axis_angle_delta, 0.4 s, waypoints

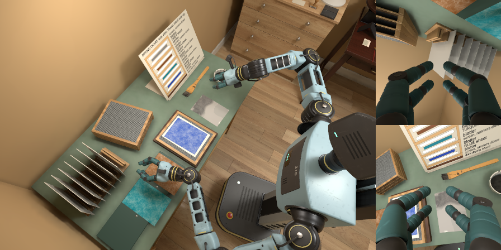R 503 -302 1052, 67 -5 -74, -38 -88 -28, 24, tips 18 -20 131, 19 20 131, -19 20 131, -19 -20 131. L 666 176 942, 95 12 -28, -19 95 -23, 15, tips 19 15 131, 19 -16 131, -19 -16 131, -19 16 131. Base. Camera 428 355 1853, 13 -44 -89, -93 -36 4

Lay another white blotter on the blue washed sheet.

right position: 0.0 0.0 0.0; rotation: 0.54 -0.83 -0.12 0.1; gripper: 2.4; thumb: 0.0 0.0 0.0; index: 0.0 0.0 0.0; middle: 0.0 -0.1 0.0; ring: 0.0 0.0 0.0
left position: 3.2 3.9 -0.2; rotation: 0.90 -0.27 -0.35 16.0; gripper: 1.5; thumb: 0.0 0.1 0.0; index: 0.0 0.0 0.0; middle: 0.0 0.0 -0.1; ring: 0.0 0.0 0.0
base: 0.0 0.0 0.0
